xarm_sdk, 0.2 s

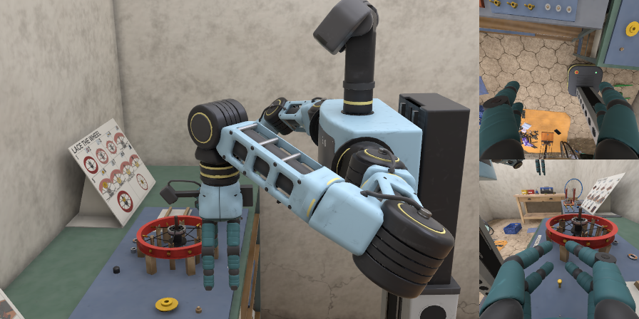R 404 -359 94, 8 98 -20, 100 -8 0, 17, tips 19 -17 131, 19 17 131, -19 17 131, -19 -17 131. L 332 339 293, 0 0 -100, 0 -100 0, 112, tips 19 66 131, 19 -66 131, -19 -66 131, -19 66 131. Base. Camera 295 1059 683, 1 -95 -30, -100 0 -2
right.set_servo_cartesian([403.8, -358.8, 94.3, -178.9, -78.5, 84.2])
right.set_gripper_position(131)
right.move_thumb(18.6, -16.7, 130.7)
right.move_index(18.6, 16.7, 131.2)
right.move_middle(-18.6, 17.1, 131.1)
right.move_ring(-18.6, -16.7, 130.9)
left.set_servo_cartesian([331.9, 339.4, 293.5, -179.9, 0.1, 0.0])
left.set_gripper_position(850)
left.move_thumb(18.6, 66.1, 131.0)
left.move_index(18.6, -66.1, 131.0)
left.move_middle(-18.6, -66.1, 131.0)
left.move_ring(-18.6, 66.1, 131.0)
base.move(0.0, 0.0, 0.0)

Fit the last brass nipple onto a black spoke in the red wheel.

right.set_servo_cartesian([403.3, -358.9, 73.6, -179.6, -78.1, 84.8])
right.move_index(18.6, 16.8, 131.2)
right.move_middle(-18.6, 17.1, 131.0)
left.set_servo_cartesian([331.4, 339.5, 293.6, -180.0, 0.1, 0.0])
